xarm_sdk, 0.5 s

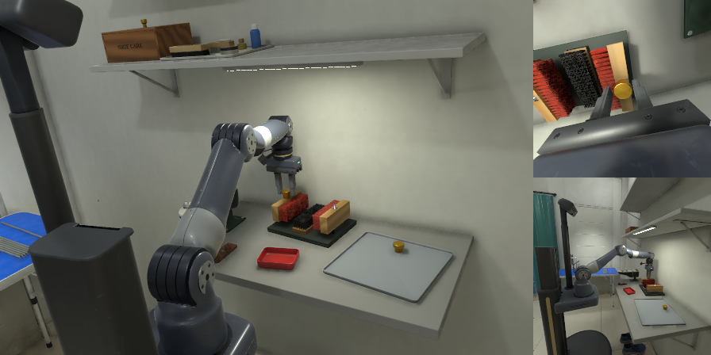R 710 3 118, 0 0 -100, 20 98 0, 38. Base. Camera -600 -501 697, 86 37 -35, 36 -93 -11
arm.set_servo_cartesian([710.5, 2.9, 117.6, -180.0, -0.2, 168.6])
arm.set_gripper_position(294)
base.move(0.0, 0.0, 0.0)

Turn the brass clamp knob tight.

arm.set_servo_cartesian([710.5, 3.1, 117.6, -179.9, -0.2, 139.1])
arm.set_gripper_position(0)
base.move(-0.1, 0.0, 0.0)
